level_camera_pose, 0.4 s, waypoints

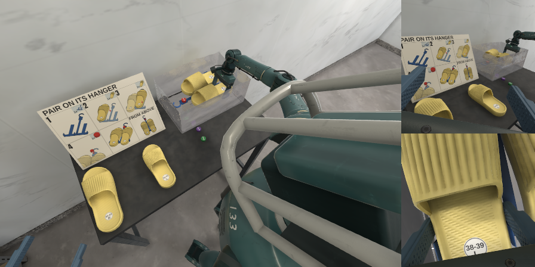R 128 754 763, -23 96 -15, -56 -1 83, 89. L -317 516 14, 12 7 99, 99 12 -12, 110. Base. Camera 830, 3 84 54, 100 -4 0
R532688441477596485444499583089 L421629253512507599599512488110 B500500500

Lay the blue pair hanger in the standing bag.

R532700441476596486445498583079
